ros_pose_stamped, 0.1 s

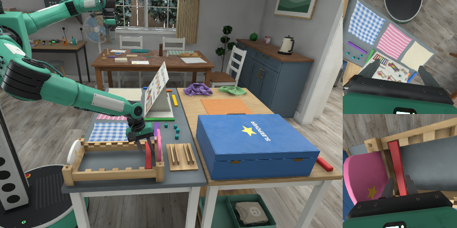R 540 -595 88, 25 -10 -96, -89 36 -27, 34. L 576 48 453, 0 0 -100, 0 100 0, 110. Base. Camera 248 -1330 688, 43 77 -47, 88 -47 4
right_pose: {position: {x: 0.5403, y: -0.5945, z: 0.0880}, orientation: {x: -0.554, y: 0.821, z: -0.114, w: 0.076}}
right_gripper: {position: 0.0340}
left_pose: {position: {x: 0.5760, y: 0.0480, z: 0.4530}, orientation: {x: 0.000, y: -1.000, z: -0.001, w: 0.001}}
left_gripper: {position: 0.1100}
base: {forward: 0.0000, left: 0.0000, turn_left: 0.000}

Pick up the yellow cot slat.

right_pose: {position: {x: 0.5296, y: -0.5875, z: 0.1236}, orientation: {x: -0.558, y: 0.819, z: -0.108, w: 0.073}}
left_pose: {position: {x: 0.5760, y: 0.0480, z: 0.4531}, orientation: {x: 0.000, y: -1.000, z: -0.001, w: 0.002}}
